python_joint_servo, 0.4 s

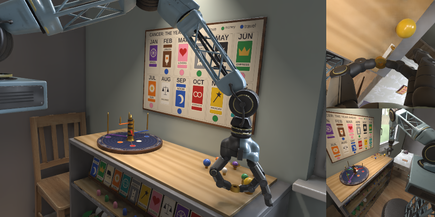R joints 32 62 -26 89 39 38 -8, 533 -557 935, 0 0 -100, 36 -93 0, 22, tips 0 -24 157, 30 94 176, 0 21 159, -30 96 176. Torso joints 716. Camera -181 -782 1301, 80 58 -16, 59 -80 5
arm.servo_j([0.558, 1.088, -0.457, 1.552, 0.677, 0.670, -0.148])
arm.gripper.move(0.022)
arm.move_thumb(0.000, -0.024, 0.157)
arm.move_index(0.030, 0.094, 0.176)
arm.move_middle(0.000, 0.021, 0.159)
arm.move_ring(-0.030, 0.096, 0.176)
torso.move(0.716)

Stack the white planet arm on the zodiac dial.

arm.servo_j([0.480, 1.028, -0.496, 1.623, 0.700, 0.685, -0.076])
arm.gripper.move(0.007)
arm.move_thumb(0.000, -0.007, 0.148)
arm.move_index(0.030, 0.095, 0.176)
arm.move_middle(0.000, -0.006, 0.142)
arm.move_ring(-0.030, 0.095, 0.176)
torso.move(0.717)
